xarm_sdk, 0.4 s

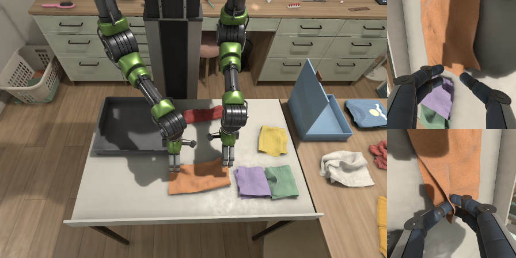R 466 1 34, 54 0 -84, 84 0 54, 0, tips 0 -7 145, 12 6 147, -12 6 147. L 445 208 48, 54 -1 -84, -84 1 -54, 27, tips 0 23 146, 12 -21 147, -12 -21 147. Base. Camera 828 35 868, -55 5 -83, 4 100 3
right.set_servo_cartesian([465.5, 0.7, 34.2, 147.2, 0.0, 89.9])
right.set_gripper_position(0)
right.move_thumb(0.0, -6.7, 145.0)
right.move_index(11.5, 6.1, 146.7)
right.move_middle(-11.5, 6.3, 146.9)
left.set_servo_cartesian([445.1, 208.4, 47.8, -147.2, -0.1, -90.6])
left.set_gripper_position(179)
left.move_thumb(0.0, 22.6, 145.6)
left.move_index(11.5, -21.0, 146.8)
left.move_middle(-11.5, -21.1, 146.8)
base.move(0.0, 0.0, 0.0)

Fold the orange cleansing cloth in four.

right.set_servo_cartesian([454.7, 0.8, 38.3, 147.2, 0.0, 89.9])
right.set_gripper_position(227)
right.move_thumb(0.0, -25.6, 145.6)
right.move_index(11.5, 25.1, 146.7)
right.move_middle(-11.5, 25.3, 146.9)
left.set_servo_cartesian([444.1, 211.3, 70.1, -147.2, -0.1, -90.5])
left.set_gripper_position(177)
left.move_thumb(0.0, 22.3, 145.5)
left.move_index(11.5, -20.9, 146.9)
left.move_middle(-11.5, -21.0, 146.9)
base.move(0.0, -0.2, 0.0)
